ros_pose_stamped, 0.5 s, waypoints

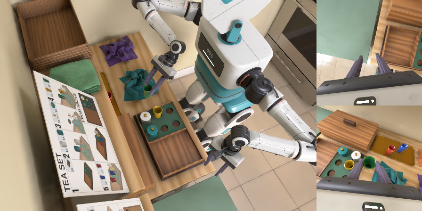R 417 -66 164, 65 16 -74, 24 -97 0, 47. L 314 412 159, 24 9 -97, 34 -94 0, 50. Base. Camera 674 583 1230, -22 -44 -87, -92 40 3
right_pose: {position: {x: 0.4168, y: -0.0662, z: 0.1642}, orientation: {x: -0.926, y: -0.115, z: -0.357, w: 0.043}}
right_gripper: {position: 0.0470}
left_pose: {position: {x: 0.3144, y: 0.4117, z: 0.1591}, orientation: {x: -0.976, y: -0.172, z: -0.128, w: 0.022}}
left_gripper: {position: 0.0504}
base: {forward: 0.0000, left: 0.0000, turn_left: 0.000}

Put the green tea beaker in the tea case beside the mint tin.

right_pose: {position: {x: 0.3993, y: 0.0975, z: 0.1579}, orientation: {x: -0.918, y: -0.165, z: -0.353, w: 0.066}}
right_gripper: {position: 0.0395}
left_pose: {position: {x: 0.3145, y: 0.4116, z: 0.1590}, orientation: {x: -0.976, y: -0.172, z: -0.128, w: 0.021}}
